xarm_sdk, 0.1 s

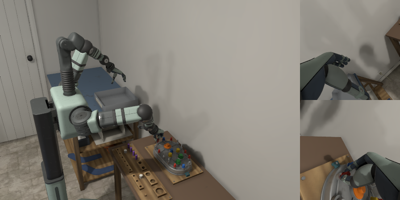R 562 -107 83, 6 1 -100, 94 34 6, 2, tips 13 28 104, 13 48 106, 6 37 54, -9 36 48. L 462 333 347, 0 0 -100, -100 0 0, 81, tips 13 10 103, 18 -89 104, 3 -89 105, -11 -90 102. Base. Camera -140 -1277 1108, 42 78 -47, 89 -46 3
right.set_servo_cartesian([562.3, -106.7, 82.9, 176.5, 0.6, 109.8])
right.set_gripper_position(17)
right.move_thumb(13.0, 28.0, 104.3)
right.move_index(13.3, 47.5, 105.7)
right.move_middle(5.6, 37.0, 54.2)
right.move_ring(-8.7, 35.7, 48.4)
left.set_servo_cartesian([462.0, 333.1, 346.6, 179.9, 0.0, -90.0])
left.set_gripper_position(850)
left.move_thumb(12.6, 10.3, 103.3)
left.move_index(17.8, -89.0, 104.3)
left.move_middle(3.4, -89.5, 105.3)
left.move_ring(-10.6, -90.1, 102.1)
base.move(0.0, 0.0, 0.0)

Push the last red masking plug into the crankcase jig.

right.set_servo_cartesian([561.6, -107.3, 87.1, 176.7, 0.6, 109.8])
right.set_gripper_position(6)
right.move_thumb(13.6, 34.7, 102.5)
right.move_index(14.2, 39.3, 103.0)
right.move_middle(5.6, 37.0, 54.1)
right.move_ring(-8.7, 35.3, 48.7)
left.set_servo_cartesian([462.4, 332.8, 346.5, 179.9, 0.0, -90.0])
base.move(-0.1, 0.0, 0.0)
